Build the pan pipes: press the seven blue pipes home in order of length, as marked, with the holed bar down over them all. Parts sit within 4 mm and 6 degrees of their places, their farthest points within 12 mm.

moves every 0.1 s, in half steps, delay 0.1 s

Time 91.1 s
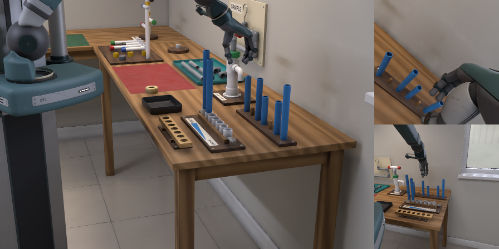C519 R540585652500600500597500526033t515523624i524571625m506571625e438491620

R590518438501514498500
R590518438499512497500
R585516442499510497500
R576516448501510498500
R556514459501508498500
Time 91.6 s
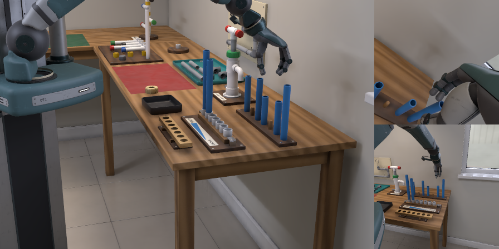C519 R564589636500600500599500514034t515522624i524571625m507571625e454506616

R537510471
R518506485498502499500
R505502496
hold
hold
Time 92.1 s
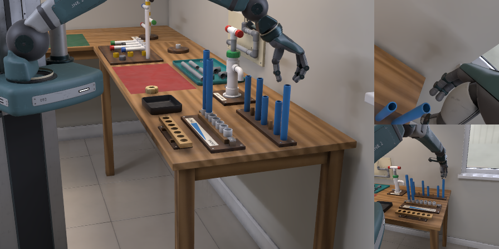C519 R573592630500600500599500510034t515522624i524571625m507571625e461514614

hold
R500508500500500500500
R500518500t500505500i500495500m500495500
R500528500
R500532500t500505500i500495500m500495500
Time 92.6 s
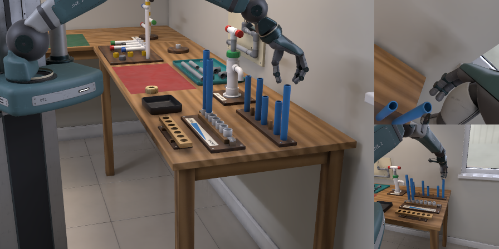C519 R573594630500600500599500510033t515523624i524570625m507570625e461514614

R498530499t500504500i500495500m500495500
R498524499t500504500i500495500m500495500
R500514500t500504500i500495500m500495500
Rt500504500i500495500m500495500
Rt500499500i500495500m500495500
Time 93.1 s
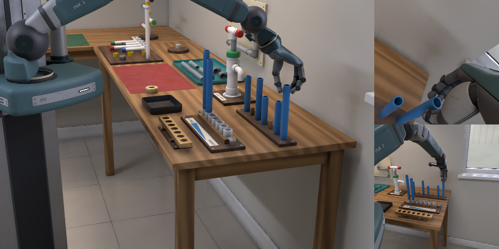C519 R573601630500600500599500510018t515530624i524562626m507562625e462517614

Rt500504499i499498499m500499499
Rt501512497i499496498m500497498
Rt502520494i499494497m499495497
R501488498i499493497m499493497
R498470499i498490497m499491496
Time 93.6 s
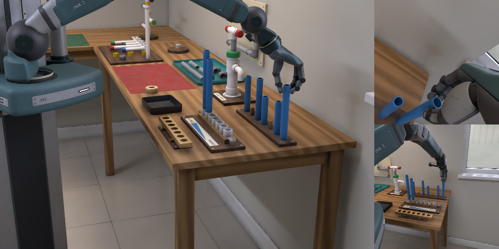C519 R573601630500600500599500510014t516531624i524560625m506561625e462517614

R497448498
R488436497
R455450493m500492497
R423472495
R410486513502500501500
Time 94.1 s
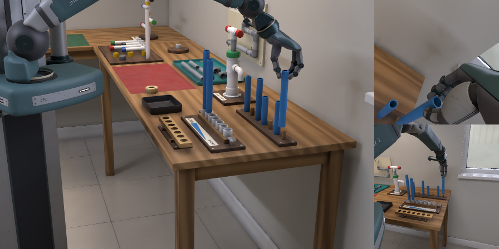C519 R569589629500600500599500510013t516532624i524560625m506560625e457508614

R412496533506500501500
R417502540510506504500
R422502539514510504500
R420502538517512503500
R418502539517512503500
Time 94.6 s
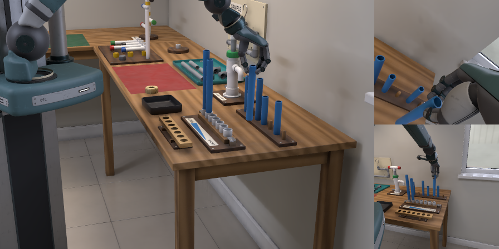C519 R545587637500600507600500506013t516532624i524560625m506560625e440493615

R418502539515510502500
R421504536514510499500
R433506532513506498500
R447508526510504499500
R464512520t500517495
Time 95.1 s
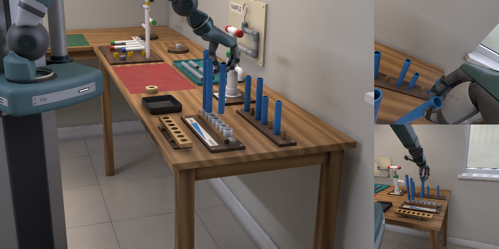C519 R524588647502598521600499497013t516532624i524560625m506560625e426484616

R478512512503500499500
R489508507
hold
hold
hold
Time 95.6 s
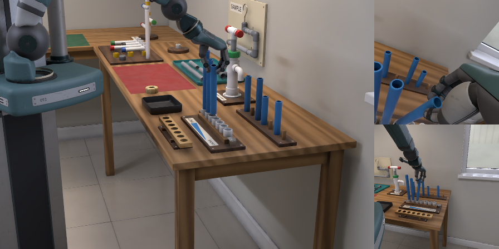C519 R519590650502597524600499496013t515532624i524560625m506560625e424483617

R499504502
R497508505499498502500
R500508512494492501500
R504508517488484500500
R505508522487478499500
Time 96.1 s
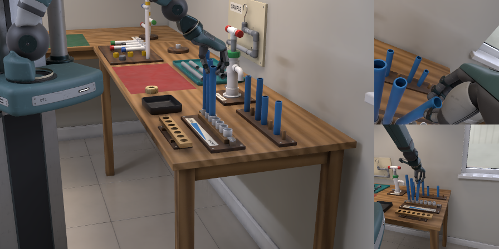C519 R518592651501597523600499499013t515532624i524560625m506560625e425484617

R505504526485474498500
R501502529482472498500
R499504525485474498500
R498502515492484498500
hold
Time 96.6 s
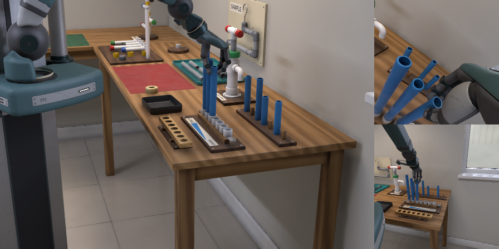C519 R519594657499600508597500523013t515532624i524560625m506560625e428486620

R499498502
R499498502500500500500
R499500502498498499500
R499506506494488499500
R498510511488482497500t502513496i499493498m500494498
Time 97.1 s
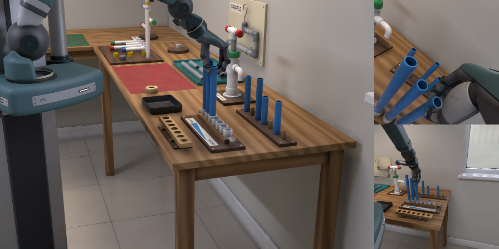C519 R519594658499600505596499527013t515532624i524560625m506560625e428486621

R500508507492486498500t500504499i500498499m500498499
Rt500499500i500501500m500501500
Rt500497500i500503500m500503500
Rt500495500i499505500m500505500
Ri499506500m500505500
